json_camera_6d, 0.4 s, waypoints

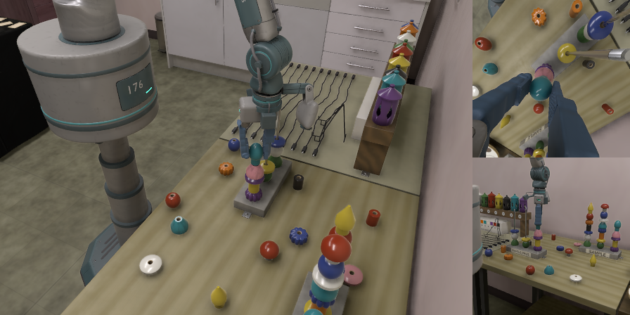R 67 -14 889, 0 77 63, 100 -6 8, 35. Base. Camera 731, 0 -78 -62
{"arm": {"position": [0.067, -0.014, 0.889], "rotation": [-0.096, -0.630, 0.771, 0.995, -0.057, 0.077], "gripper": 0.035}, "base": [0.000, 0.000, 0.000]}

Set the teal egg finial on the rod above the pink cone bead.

{"arm": {"position": [0.063, -0.003, 0.878], "rotation": [0.689, -0.453, 0.565, 0.725, 0.431, -0.538], "gripper": 0.025}, "base": [0.000, 0.000, 0.000]}
